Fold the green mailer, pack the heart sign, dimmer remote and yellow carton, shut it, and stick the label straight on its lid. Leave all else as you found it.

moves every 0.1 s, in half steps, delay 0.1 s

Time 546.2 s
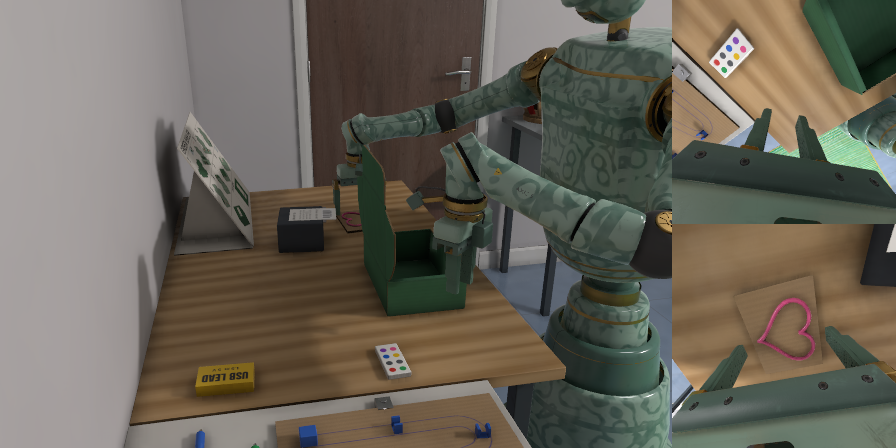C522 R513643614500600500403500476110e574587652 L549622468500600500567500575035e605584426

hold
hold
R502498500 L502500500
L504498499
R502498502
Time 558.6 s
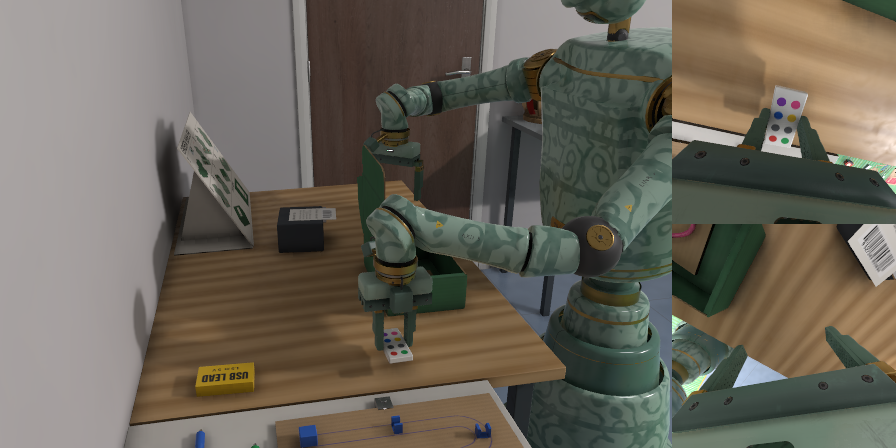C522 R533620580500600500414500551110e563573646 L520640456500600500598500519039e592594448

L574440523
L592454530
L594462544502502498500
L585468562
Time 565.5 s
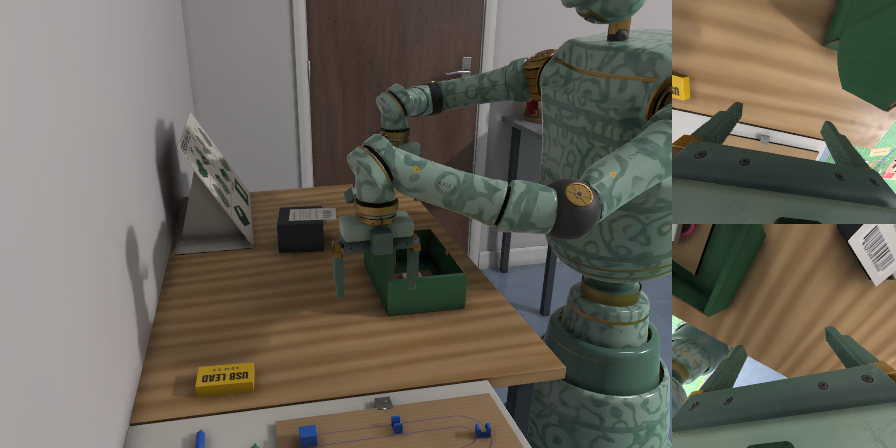C522 R533620580500600500414500551110e563573646 L513620463500600500598500517110e583580449

R499500494500498500500 L509500493500498500500 B501502495
R501498492500496500500 L513500492 B501502493
R501498492500496500500 L513498490500496500500 B501503492
R499500492500496500500 L514498488 B502503491
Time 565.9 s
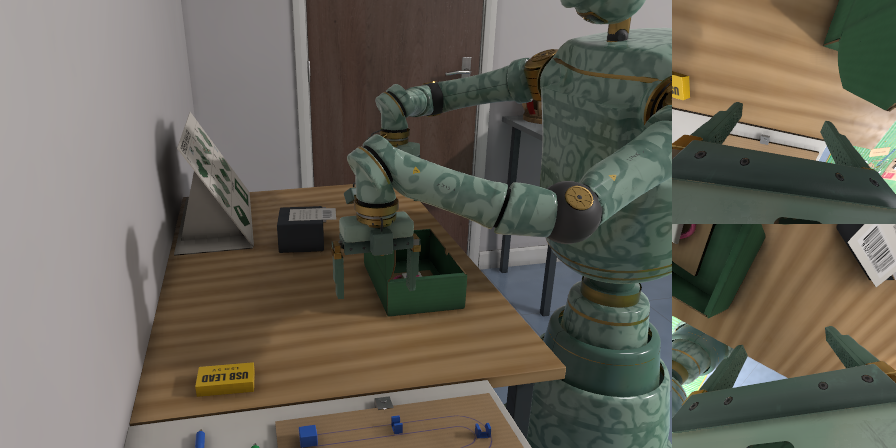C522 R533620580500600500414500551110e563574645 L513620463500600500598500517110e582580448

R498498490500496500500 L516498487500496500500 B502503489
R498498488500496500500 L518500485500494500500 B502504488
R500500488500494500500 L520500485500494500500 B503505487
R500500486500494500500 L523500480500494500500 B503505486
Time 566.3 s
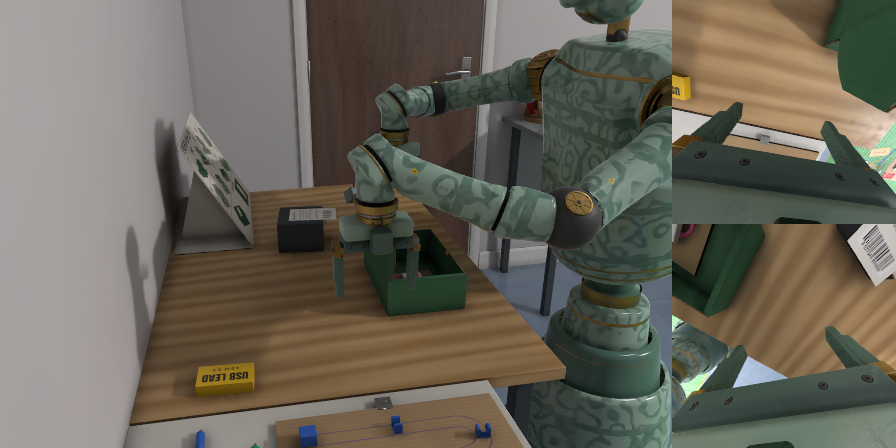C522 R533620580500600500414500551110e565574644 L513620463500600500598500518110e581581444

R496500484500494500500 L523500480500494500500 B503505485
R498498484500494500500 L525498480500494500500 B503505483
R497498482500494500500 L525498480500494498500 B503505482
R497498482500492500500 L527498478500492498500 B504506482
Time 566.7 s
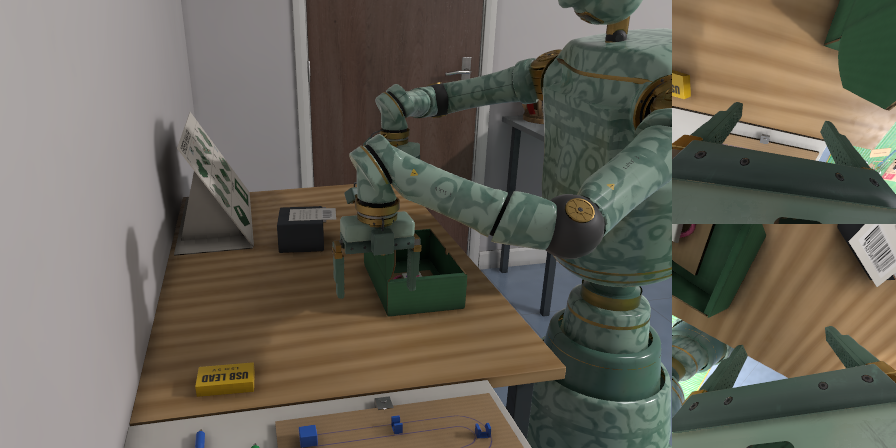C522 R533620580501600500414500551110e566574643 L513620462499600500598501518110e580582439

R497498482500492500500 L529498475500492500500 B504507481
R497500480500492500500 L531500475502492500500 B504507480
R497500478500492502500 L532500475502492500500 B504507479
R497498480498492502500 L532498475500492500500 B504507479
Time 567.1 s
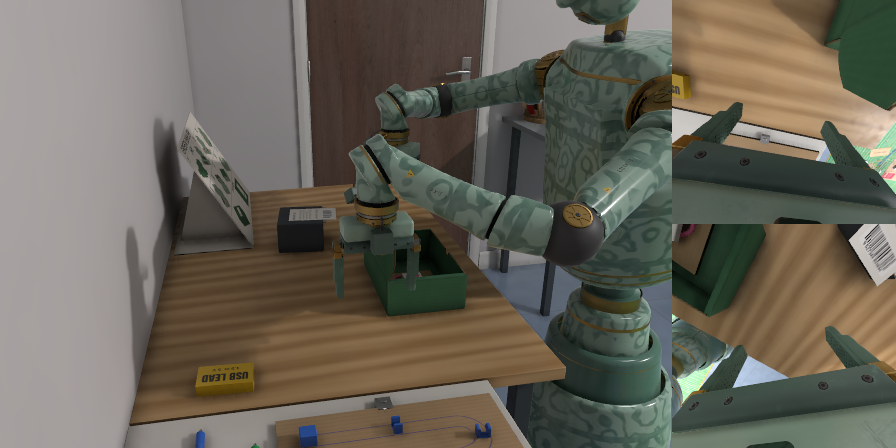C522 R533620580501600500414501551110e569575642 L513620462500600500598500518110e577583433

R497498480498490500500e491510481 L532500473500492498500 B504507478
R496500476500490500500 L534500472500490498500 B505507477
R496500476500492500500 L534498472500490500500 B505507477
R497500478500492500500 L534500472500490500500e532502469 B505508477
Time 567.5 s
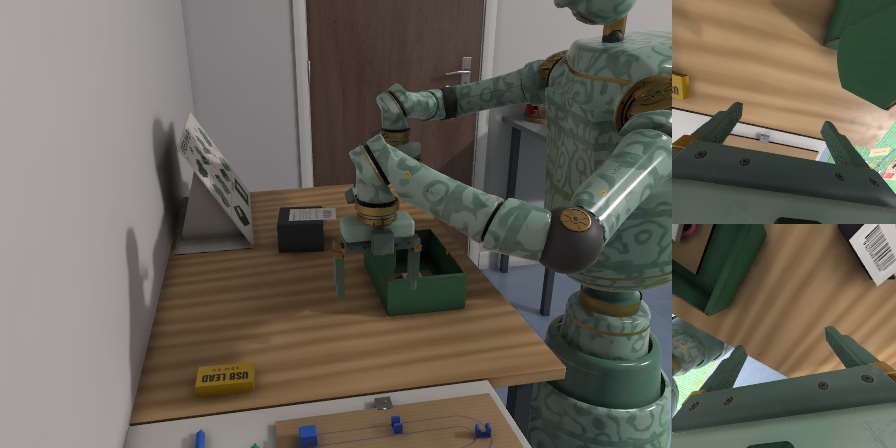C522 R533620580500600500414500551110e572576640 L513620462500600500598500518110e574582427

R497498478500490500500 L536500470500490500500 B505508476
R496498474500490500500 L536498470500492500500 B504508476
R494500477500490500500 L534498470500492498500 B504508476
R496498476500490500500 L536500470500490498500 B505508476
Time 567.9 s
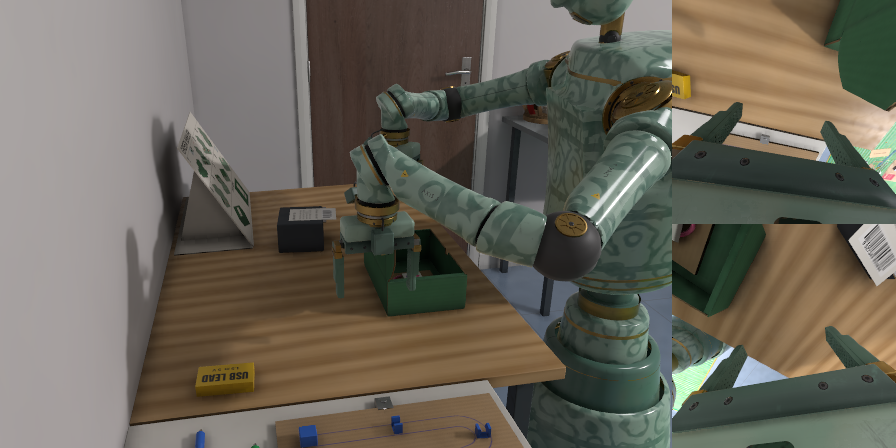C522 R533620580501600500414501551110e574576638 L513620462499600500598501518110e571582422

R496498476500490500500 L536500470500490500500 B505508476
R496500476500490500500 L536500470500490500500 B505508476
R496500476500490500500 L536498470500490500500 B505508476
R496500476500492500500 L534498472500490498500 B505508476
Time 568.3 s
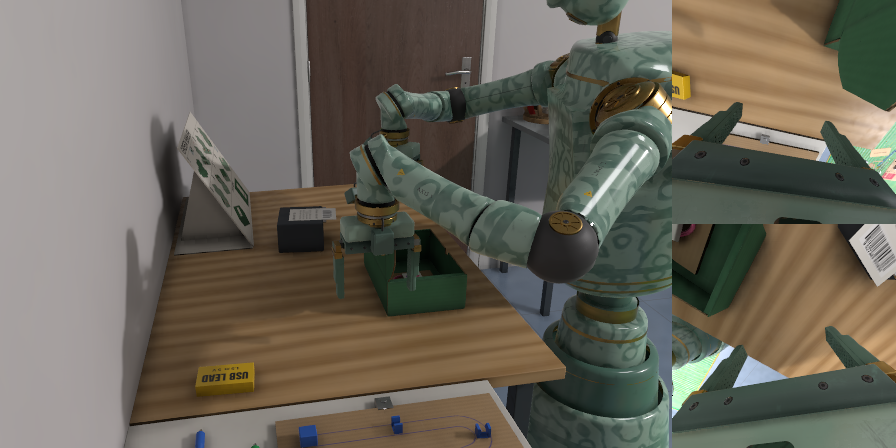C522 R533620579501600500414501551110e577577636 L513620462499600500598501518110e568579416

R497500478500492502500 L534500472500492498500 B504507476
R497498478500490502500 L534500472502492500500 B504507477
R499498478500490500500 L534498472502490500500 B505508478
R497498478500492500500 L532498473500490500500 B505508478
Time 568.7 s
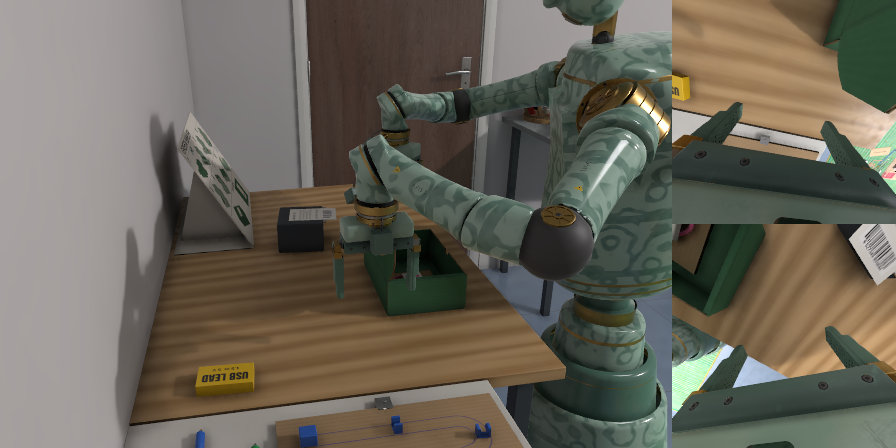C522 R533620580500600500414500551110e580577634 L513620463500600500598500518110e564575412

R495500479500492500500 L530500473500492500500 B504507478
R497500480500492500500e491510483 L531500475500492498500 B504506479
R497498482500492500500 L531498477500492498500 B504506480
R497500480500492500500 L529498477500492500500 B504506481
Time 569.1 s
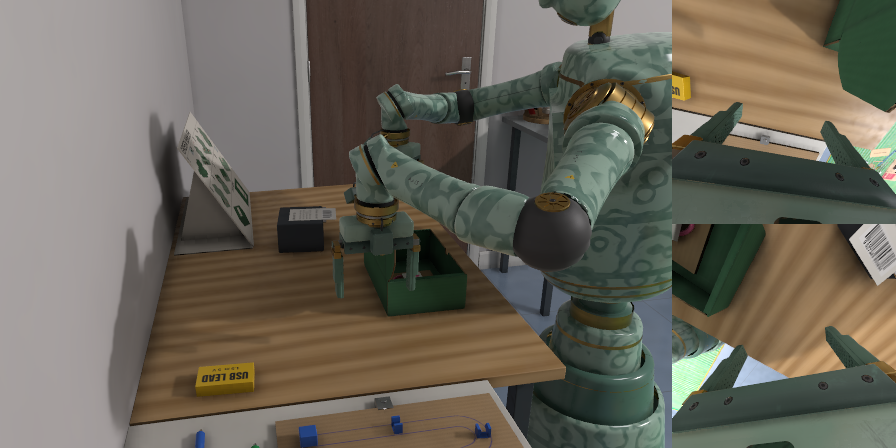C522 R533620580500600500414500551110e582578632 L513620462500600500598500518110e560570408

R497500482500492500500 L527500478500494500500 B503506482
R498498484500492500500 L527500478500494500500 B503506483
R498498484500494500500 L525498480500494500500 B503506484
R498500484500496500500 L522498482500494500500 B503505485
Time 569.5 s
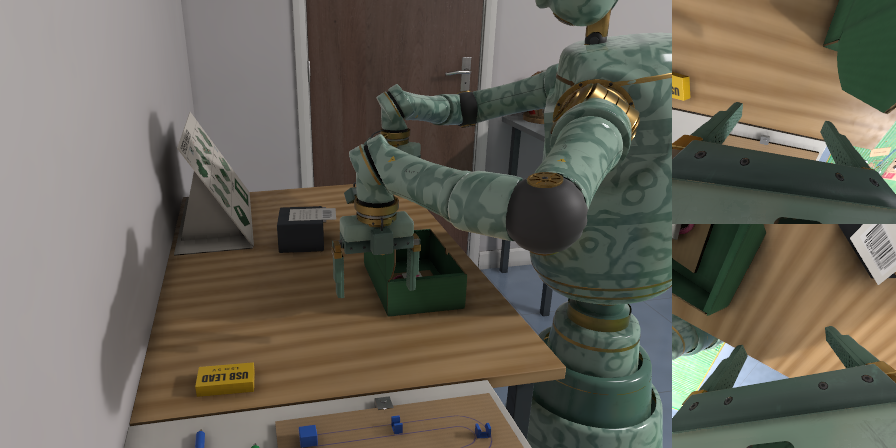C522 R533620580501600500414501551110e583578630 L513620462500600500598500518110e558562405

R498500486500494500500 L520500483500494500500 B503505486
R498498488498494502500 L520498485500494500500 B503504487
R498498488498496502500 L518498485500496498500 B502504488
R498500490500496500500 L516500487500496498500 B502504489
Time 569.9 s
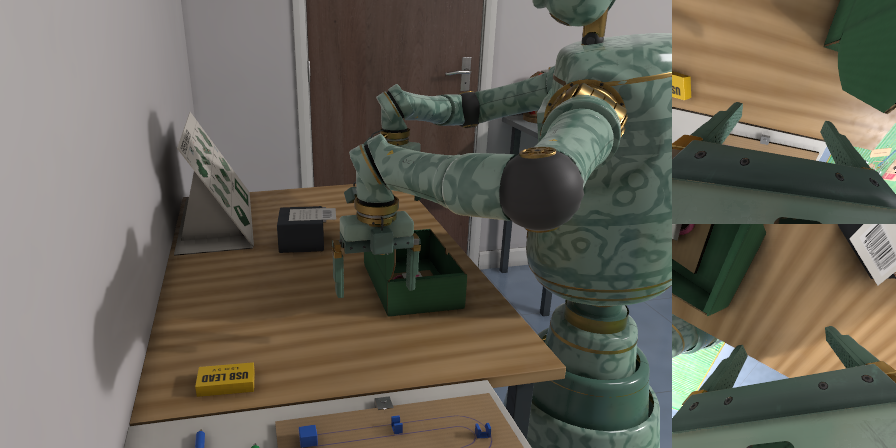C522 R533620580500600500414500551110e585578629 L513620462499600500598501518110e555555404

R498500490 L514500488500496500500 B502503490
R499498492500496500500 L512500488 B502502492
R501498494 L511498492500498500500 B501502493
R501498496500498500500 L509498495 B501502494
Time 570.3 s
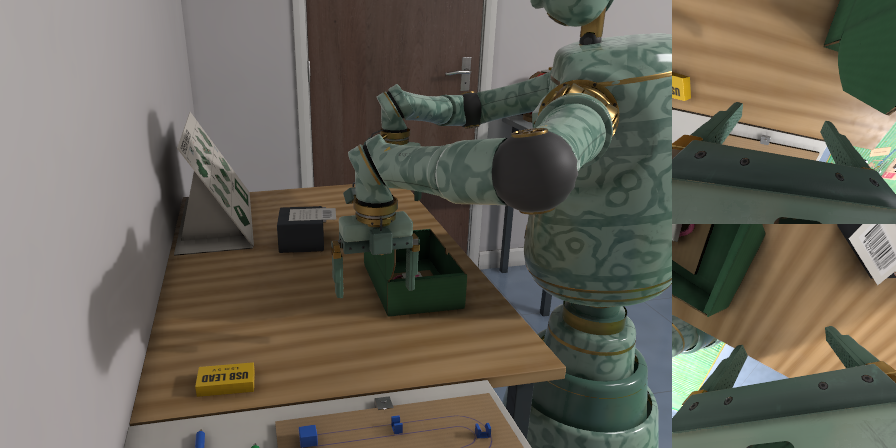C522 R533620580500600500414500551110e585578628 L513620462500600500598500518110e553549404

R499500496 L507500495500498500500 B501502496
R500500498 L504500497 B501501498
L502498498
R502498500
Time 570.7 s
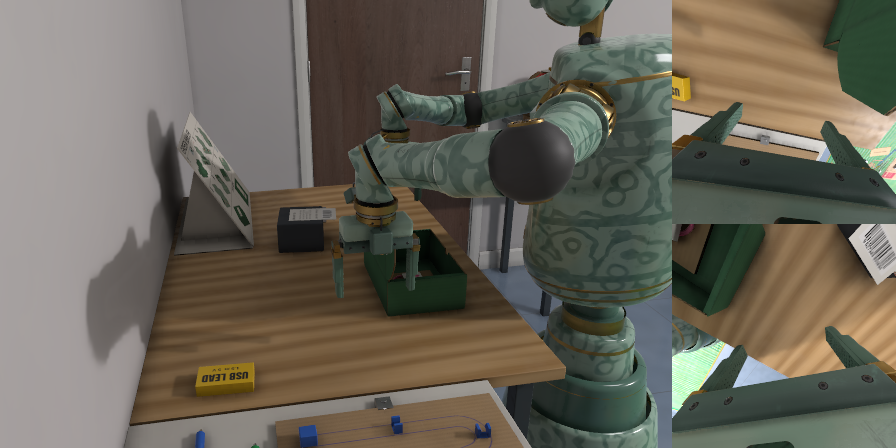C522 R533620580501600500414501552110e586578627 L513620463500600500598500518110e552547404

hold
hold
R500500500
hold
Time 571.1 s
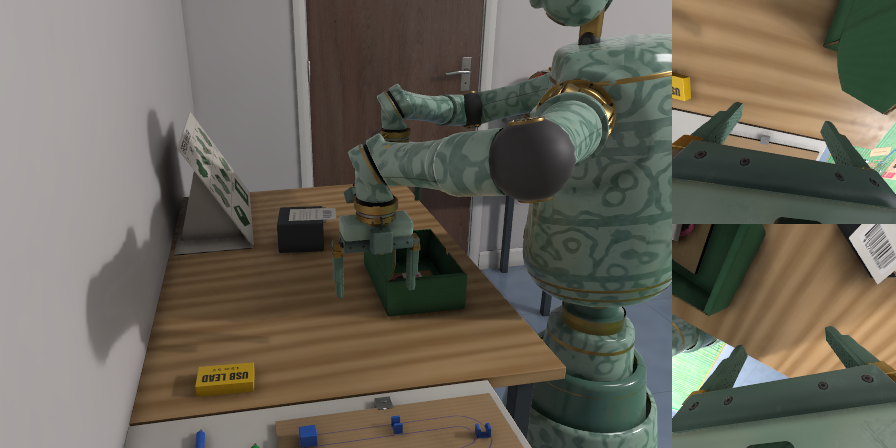C522 R533620580501600500414501552110e586578627 L513620462500600500598500518110e552547404

hold
L455506487500502500500
L409514474500506500500
L390520471502506500500
L390518471500504500500
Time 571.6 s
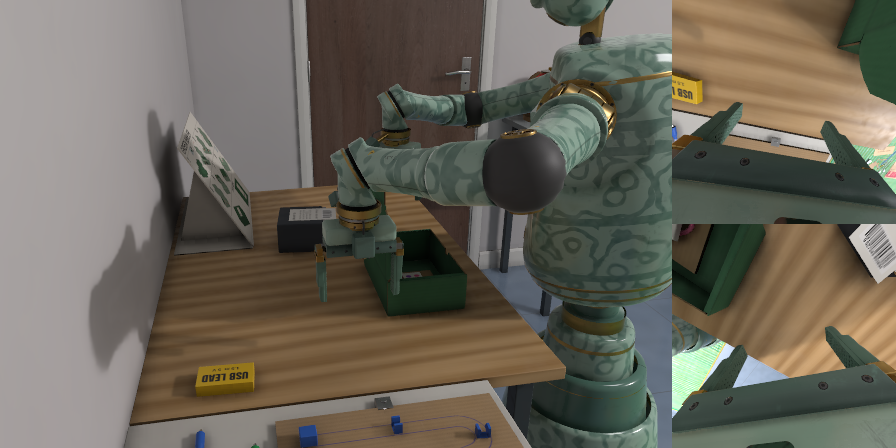C522 R533620580500600500414500552110e586578627 L503622460500600500599500515110e549553405

L394516470498504502500
L392518470
L392518468500502502500
L394518468500504502500
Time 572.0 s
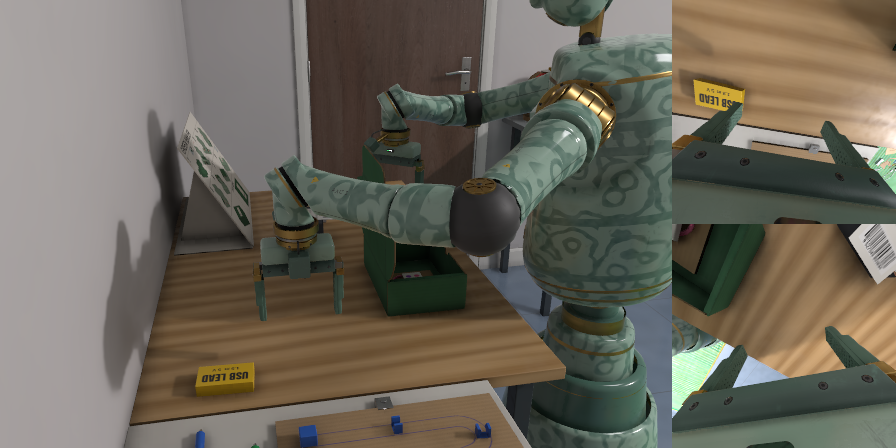C522 R533620580500600500414500552110e586578627 L479626453501600500599499513110e540569414

L398522467
L406530470498502502500
L434546480
L464554489497502505500
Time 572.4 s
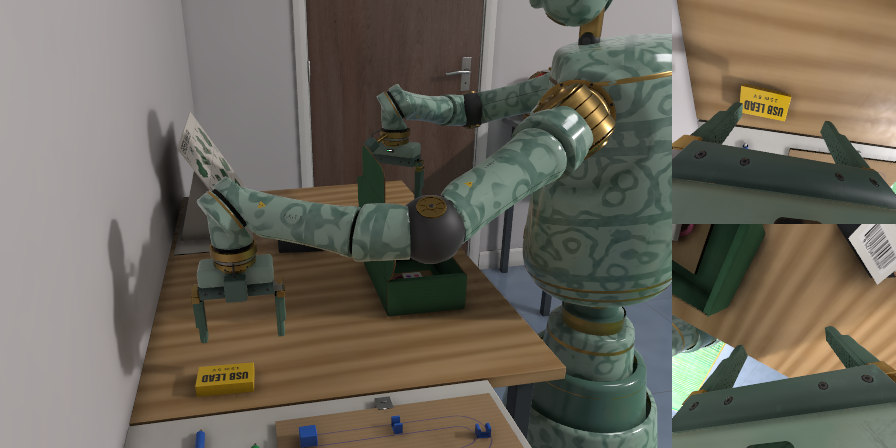C522 R533620580500600500414500552110e586578627 L457632446502600501599498510110e527578432

L485534494
L496510499498500502500
hold
hold
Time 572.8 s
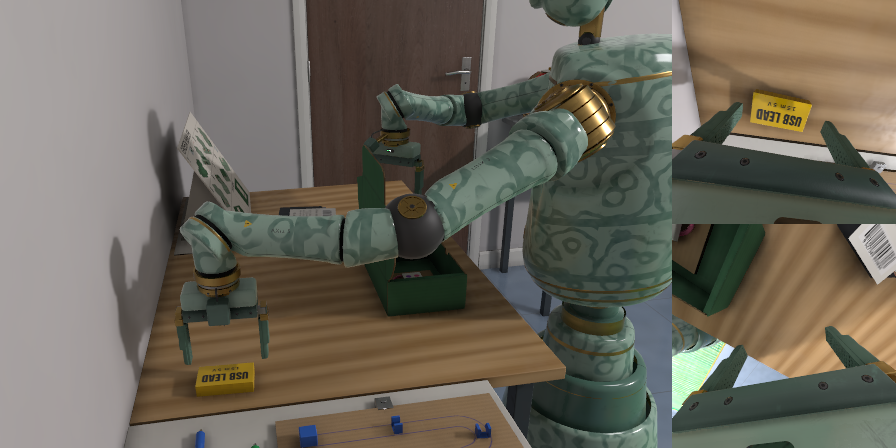C522 R533620580500600500414500552110e586578627 L452639445501600500600499509110e524580438

hold
hold
hold
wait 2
L498506490
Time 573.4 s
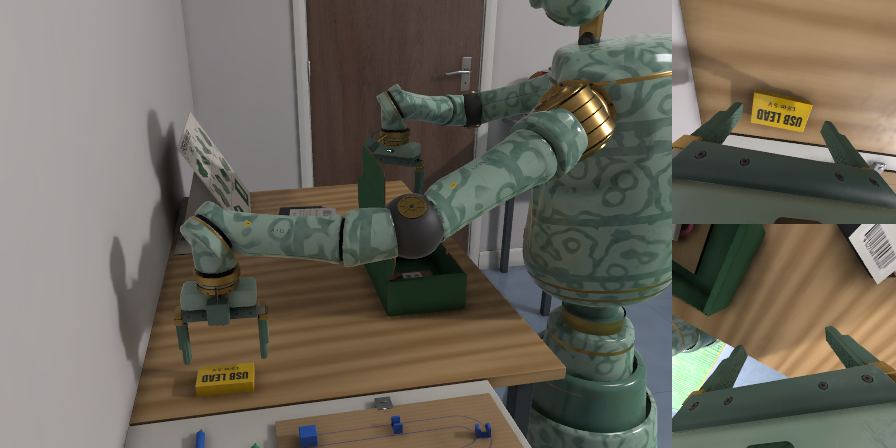C522 R533620580501600500414501552110e586578627 L452639445500600500600500510110e524580438

L497512482500502502500
L498522488
L499530496
L500534500
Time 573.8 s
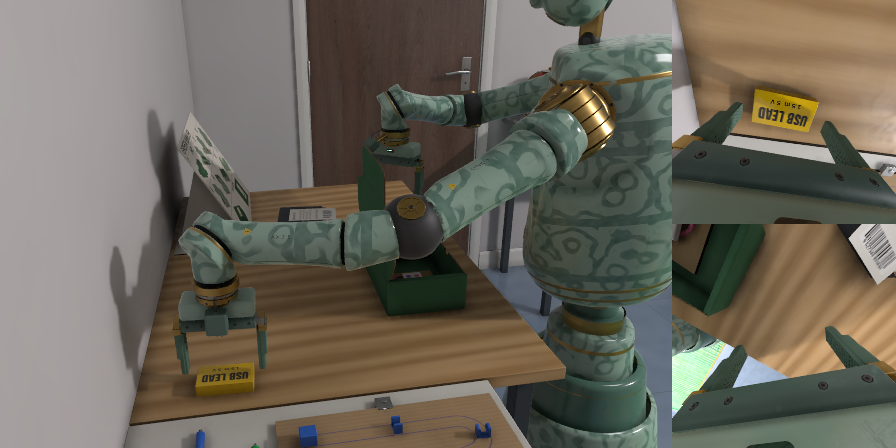C522 R533620580501600500414501552110e586578627 L451643442500600500600500509110e524581439

L502530500
L502518500
hold
hold
